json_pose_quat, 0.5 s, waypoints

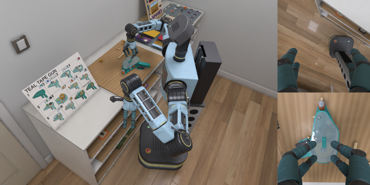R 345 -340 118, 0 1 -100, 88 -47 -1, 30, tips 19 -23 131, 19 23 131, -19 24 131, -19 -24 131. L 302 330 274, 0 0 -100, 0 -100 0, 112, tips 19 66 131, 19 -66 131, -19 -66 131, -19 66 131. Base. Camera 278 882 1064, -1 -66 -75, -100 -5 6
{"right": {"position": [0.345, -0.340, 0.118], "rotation": [0.004, -0.858, -0.513, 0.000], "gripper": 0.030, "thumb": [0.019, -0.023, 0.131], "index": [0.019, 0.023, 0.131], "middle": [-0.019, 0.024, 0.131], "ring": [-0.019, -0.024, 0.131]}, "left": {"position": [0.302, 0.330, 0.274], "rotation": [0.000, -1.000, 0.000, 0.001], "gripper": 0.112, "thumb": [0.019, 0.066, 0.131], "index": [0.019, -0.066, 0.131], "middle": [-0.019, -0.066, 0.131], "ring": [-0.019, 0.066, 0.131]}, "base": [0.000, 0.000, 0.000]}

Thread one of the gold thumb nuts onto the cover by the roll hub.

{"right": {"position": [0.349, -0.345, 0.122], "rotation": [0.005, -0.861, -0.509, -0.002], "gripper": 0.031, "thumb": [0.019, -0.024, 0.131], "index": [0.019, 0.024, 0.131], "middle": [-0.019, 0.025, 0.131]}, "left": {"position": [0.302, 0.329, 0.274], "rotation": [0.000, -1.000, 0.000, 0.000]}}
